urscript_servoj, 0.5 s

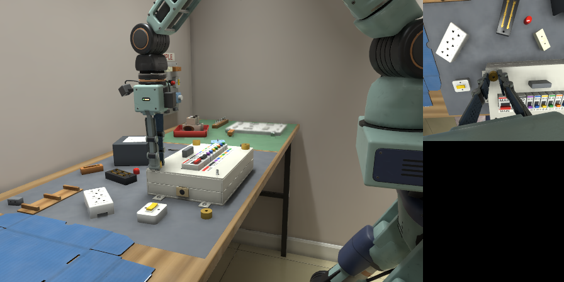R joints -26 42 -24 95 21 47 161, 554 77 870, 1 0 -100, 20 -98 0, 23. Torso joints 340. Base. Camera 157 722 1093, 35 -91 -23, -93 -36 -2
servoj([-0.4467, 0.7292, -0.4154, 1.6611, 0.3697, 0.8244, 2.8090])
rq_move(212)
set_torso([0.340])
set_base([0.000, 0.000, 0.0000])

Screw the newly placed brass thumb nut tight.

servoj([-0.4420, 0.7273, -0.4098, 1.6620, 0.3645, 0.8234, 2.7910])
rq_move(193)
